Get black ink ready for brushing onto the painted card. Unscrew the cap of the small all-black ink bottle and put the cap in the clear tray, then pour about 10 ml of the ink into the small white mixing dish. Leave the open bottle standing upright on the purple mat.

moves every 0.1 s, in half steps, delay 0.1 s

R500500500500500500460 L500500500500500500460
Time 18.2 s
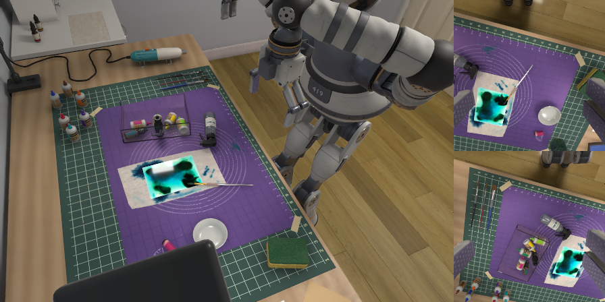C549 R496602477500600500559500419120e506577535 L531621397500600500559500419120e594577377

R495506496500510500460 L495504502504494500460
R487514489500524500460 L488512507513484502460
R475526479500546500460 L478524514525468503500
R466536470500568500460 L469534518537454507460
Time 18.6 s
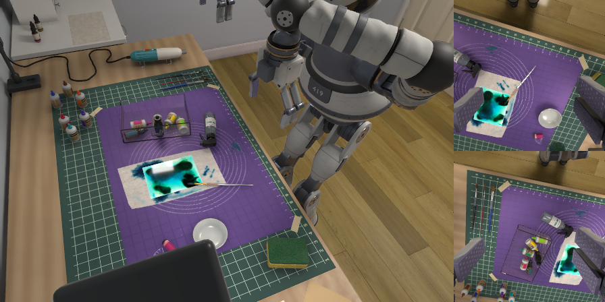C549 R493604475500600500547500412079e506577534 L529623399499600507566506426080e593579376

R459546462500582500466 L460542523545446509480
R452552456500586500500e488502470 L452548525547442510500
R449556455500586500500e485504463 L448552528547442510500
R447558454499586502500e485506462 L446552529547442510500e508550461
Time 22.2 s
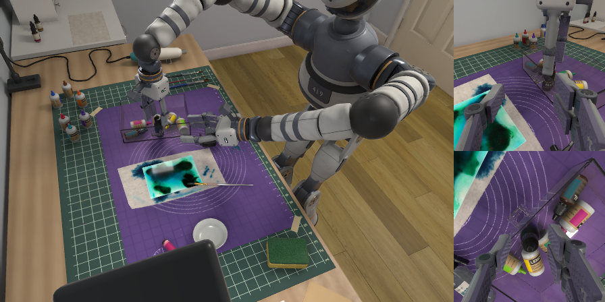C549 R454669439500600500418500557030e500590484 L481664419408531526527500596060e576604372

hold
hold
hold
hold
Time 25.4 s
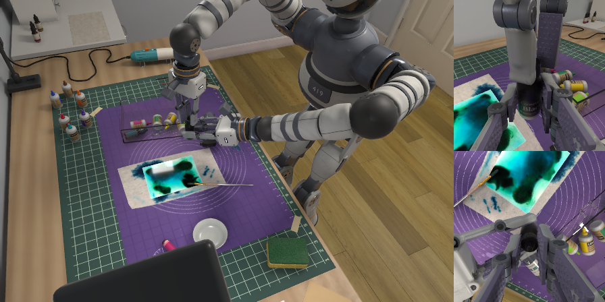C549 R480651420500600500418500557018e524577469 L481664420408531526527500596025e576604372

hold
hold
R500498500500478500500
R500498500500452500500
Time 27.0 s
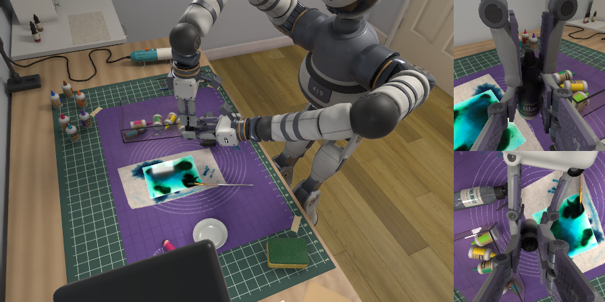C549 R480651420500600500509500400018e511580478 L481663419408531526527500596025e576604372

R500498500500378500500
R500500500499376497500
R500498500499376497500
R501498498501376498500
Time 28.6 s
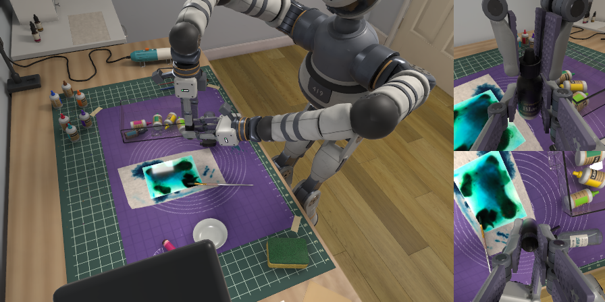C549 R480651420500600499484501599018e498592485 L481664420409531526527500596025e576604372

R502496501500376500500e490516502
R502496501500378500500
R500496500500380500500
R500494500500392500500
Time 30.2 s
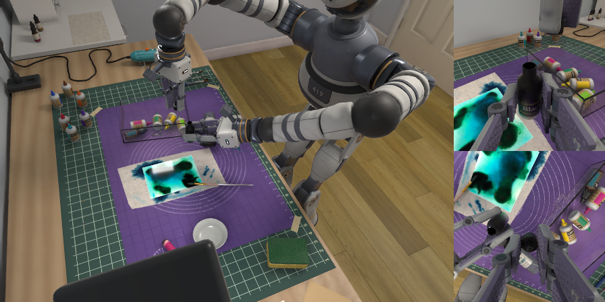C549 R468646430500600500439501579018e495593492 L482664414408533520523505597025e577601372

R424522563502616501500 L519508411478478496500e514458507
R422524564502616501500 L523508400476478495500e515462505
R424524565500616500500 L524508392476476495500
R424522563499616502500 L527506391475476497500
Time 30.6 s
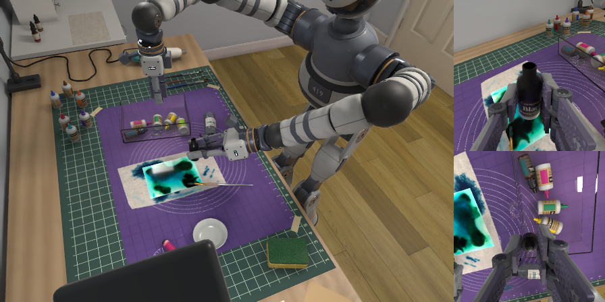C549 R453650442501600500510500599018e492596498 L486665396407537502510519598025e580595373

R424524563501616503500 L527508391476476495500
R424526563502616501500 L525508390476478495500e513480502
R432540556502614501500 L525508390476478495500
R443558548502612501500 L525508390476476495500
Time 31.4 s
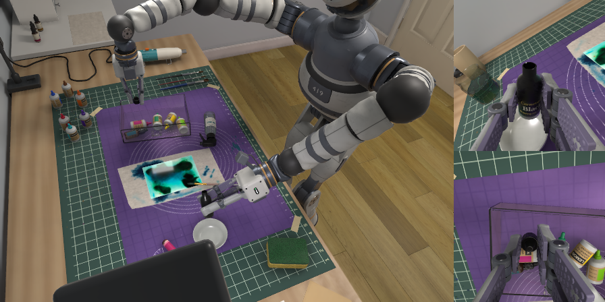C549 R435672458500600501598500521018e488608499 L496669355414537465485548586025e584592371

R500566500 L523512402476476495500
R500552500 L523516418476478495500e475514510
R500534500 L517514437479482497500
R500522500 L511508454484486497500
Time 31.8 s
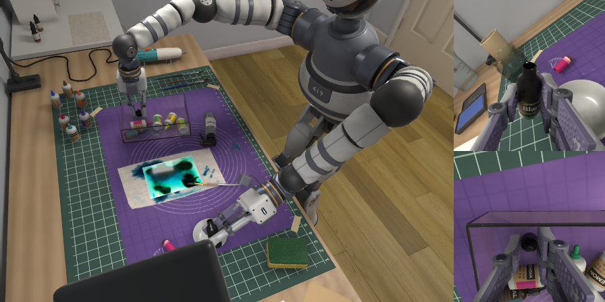C549 R434682458500600500598500519018e487613500 L500671339421532448475561576025e581595372

L506506474492490498500
hold
hold
hold
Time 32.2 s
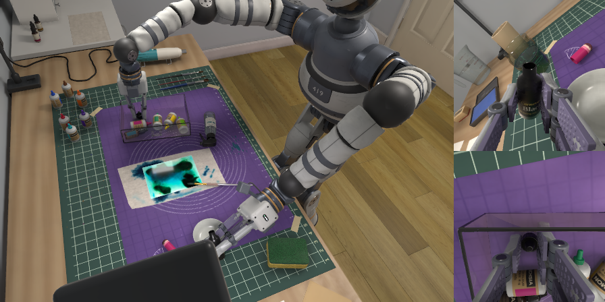C549 R435684458500600500598500519018e487613500 L501672336423531444473563572025e580596372

R500500500500500500515
hold
hold
hold
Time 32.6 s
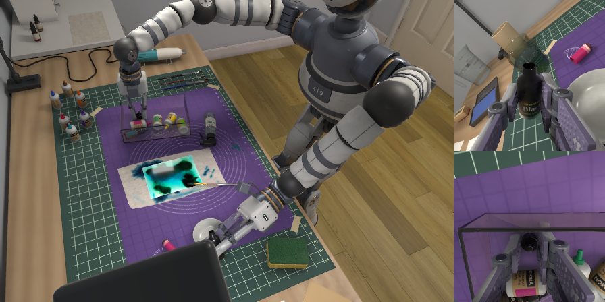C549 R435684458500600500598500519033e487613500 L501672336423531444473563572025e580596372

hold
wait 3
R500482500 L500502500487506491500
R500460500 L502504501474510480500
R500432500 L502504501459516471500
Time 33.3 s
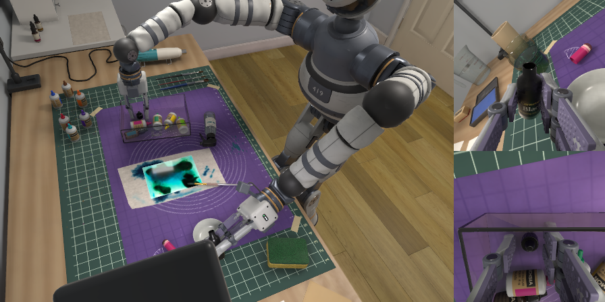C549 R434682458500600500598500519034e487612500 L501672336423531444476568570025e578596374

R500414500 L503504499452518465500
R501404498 L503504499448520461500e460492545
R501408498 L503504499450520462500
R502424501 L500502500451520463500
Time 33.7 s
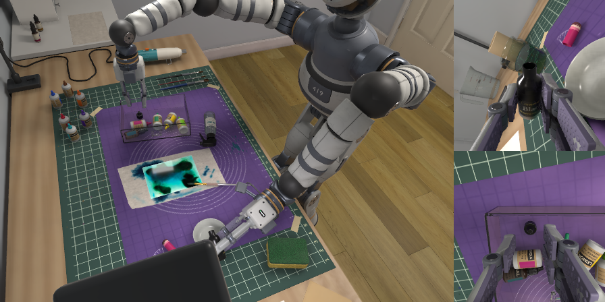C549 R435666458499600500598500520034e489604499 L502673336423531444501588547025e572594381

R500444500 L500502500454518466500
R500470500 L500500500459516471500
L500500500465514476500e473502536
L500500500472510480500
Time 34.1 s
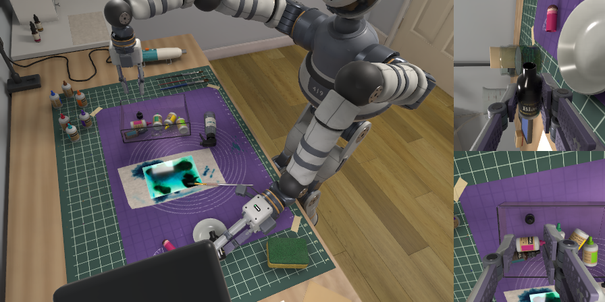C549 R435656458500600500598500519034e490602497 L502673336423531444525595518025e567594388

R500500500 L499500502478508482500
L499498502482506487500
L499500502486506488500
L499500502487504491500
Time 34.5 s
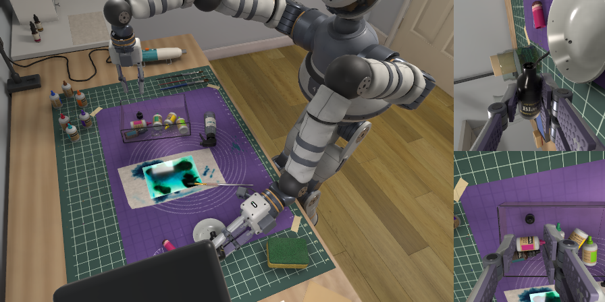C549 R435656458500600500598500519034e490602497 L502673336423531444536593502025e564595392

L498500504488504492500
L500500504490504493500
L500500504494504495500
L499500506494502495500
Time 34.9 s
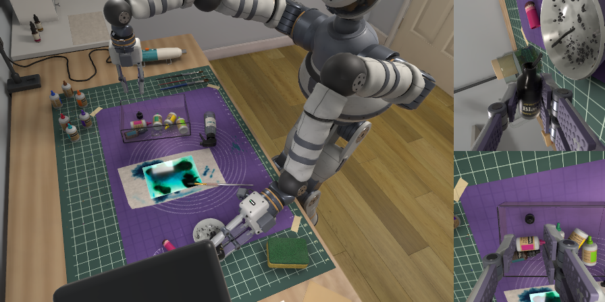C549 R435656458500600500598500519034e490602497 L501673337423531444541591494025e563595394

L497500505495502497500
L497500505496502498500
L498500504498502499500
L500500504499500497500
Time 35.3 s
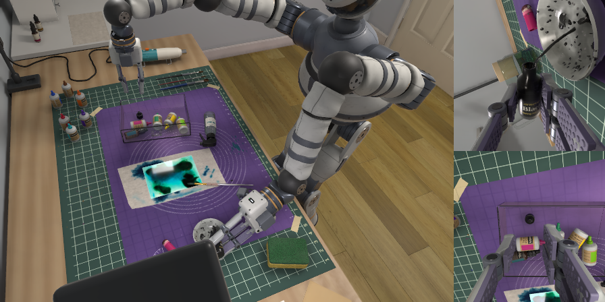C549 R435656458500600500598500519034e490602497 L501673338423531444542590491025e562595395

Le502498496
L499500502498500499500
L500500500
hold
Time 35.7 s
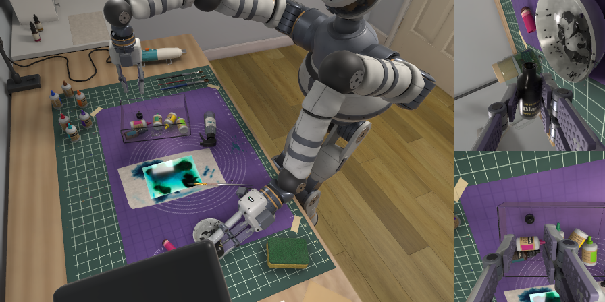C549 R435656458500600500598500519034e490602497 L501673338423531444543590490025e562595395

hold
L500500500516494512500
L500500500536486527500
L501498498556478541500
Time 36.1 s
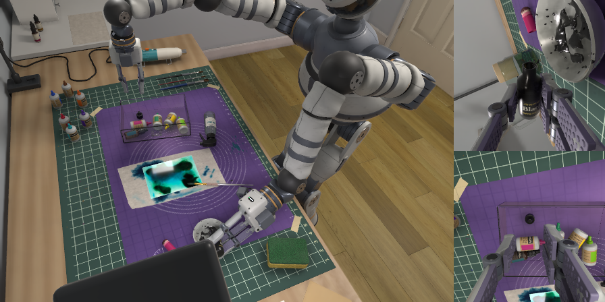C549 R435656458500600500598500519034e490602497 L501673338423531444540592496025e564595392

L501494498566474548500
L500492500570472552500
L501490503569474550500e549498442
L506492510556480541500
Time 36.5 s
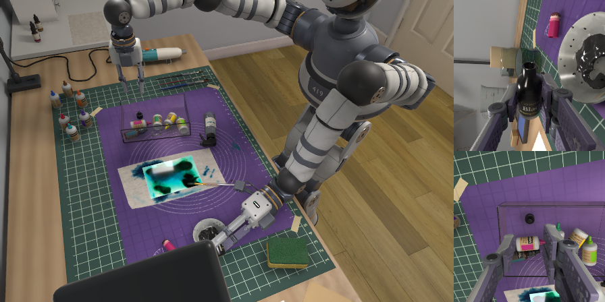C549 R435656458500600500598500519034e490602497 L501672338424531443507591540025e573593381

L514494522546484534500
L524498538546484534500
L531496551557480539500
L541496562563480544500e549502459
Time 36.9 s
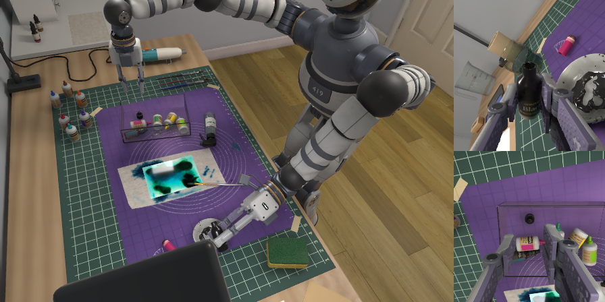C549 R435656458500600500598500519034e490602497 L504671343423531444481571567025e580593374

L545496571565478545500e551514456
L549502577564478547500e544528455
L546510574563478544500e536542458
L535532555555484538500
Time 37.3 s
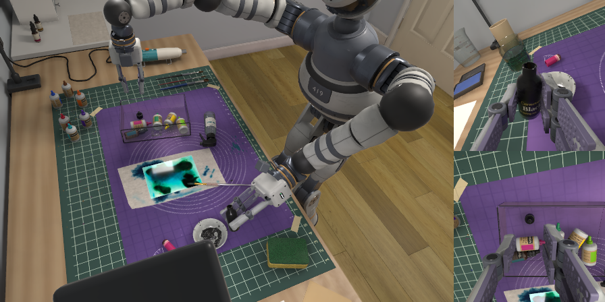C549 R435656458500600500598500519034e490602497 L513671356422532446454529584025e589597366

L520548532541488529500
L507554512522494518500
L502544505
L501532503502500501500
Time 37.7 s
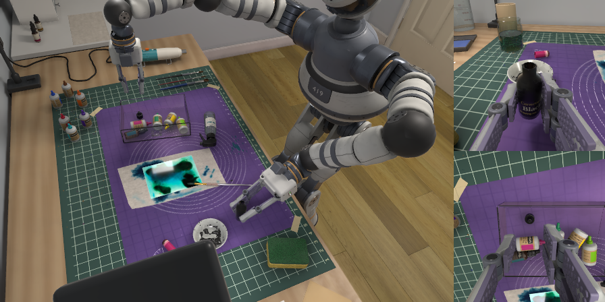C549 R435656458500600500598500519034e490602497 L516679362420530448445500584025e589608361

L502522501
L500512500
hold
hold
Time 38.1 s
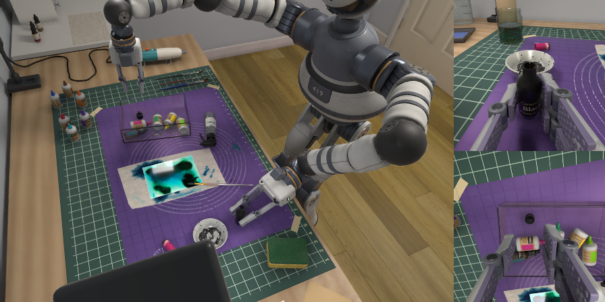C549 R435656458500600500598500519034e490602497 L517682362420531448445499584025e588611361

hold
L500502500500500500525
hold
hold
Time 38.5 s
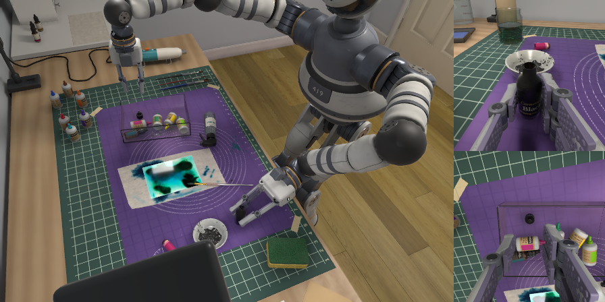C549 R435656458500600500598500519034e490602497 L517682362420531448445499584025e588611361

hold
hold
hold
L504498502
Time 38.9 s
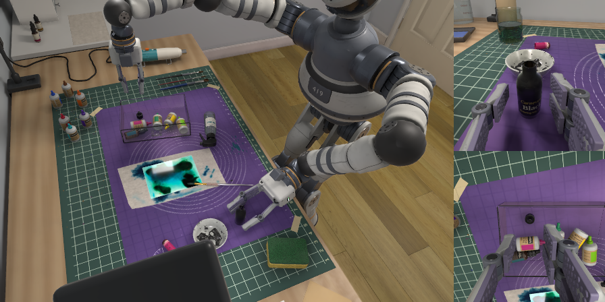C549 R435656458500600500598500519034e490602497 L517683362420531448445499584050e588611361

L515494510
L531486519
L549474533e513480497
L562462542
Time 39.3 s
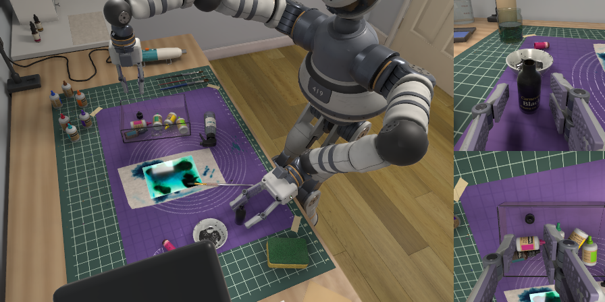C549 R435656458500600500598500519034e490602497 L520681365420531448445499584050e590609361

L562444542
L552434535
L531450519
hold
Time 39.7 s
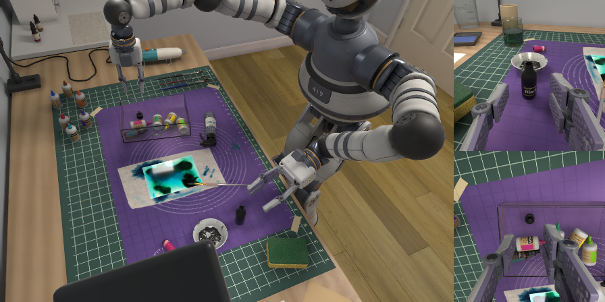C549 R435656458500600500598500519034e490602497 L531671372420531448445499584050e596602360

hold
hold
hold
hold
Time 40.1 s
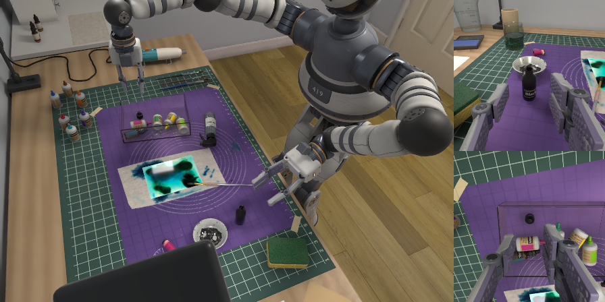C549 R435656458500600500598500519034e490602497 L532669372420531448445500584050e596602360

hold
hold
hold
hold
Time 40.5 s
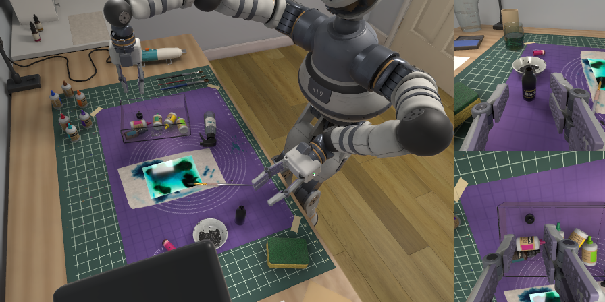C549 R435656458500600500598500519034e490602497 L532669372420531448445500584050e596602360

hold
hold
hold
hold
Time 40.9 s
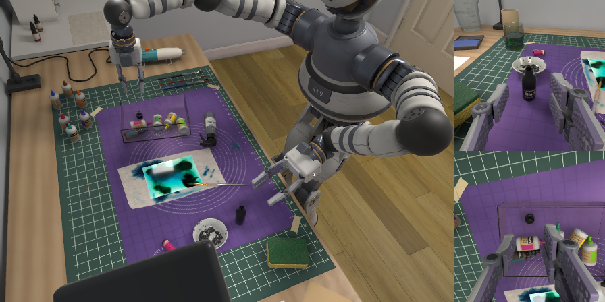C549 R435656458500600500598500519034e490602497 L532669372420531448445500584050e596602360

hold
hold
hold
hold
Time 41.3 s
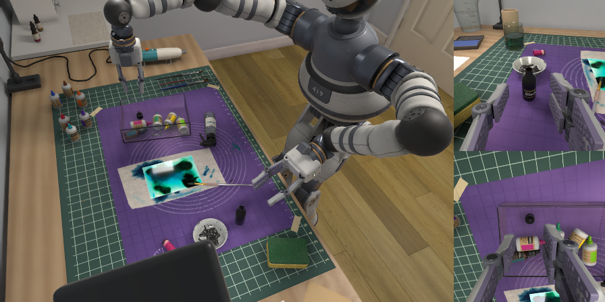C549 R435656458500600500598500519034e490602497 L532669372420531448445500584050e596602360

hold
hold
hold
hold
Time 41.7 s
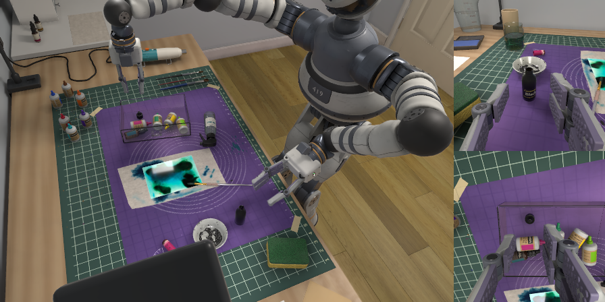C549 R435656458500600500598500519034e490602497 L532669372420531448445500584050e596602360

done
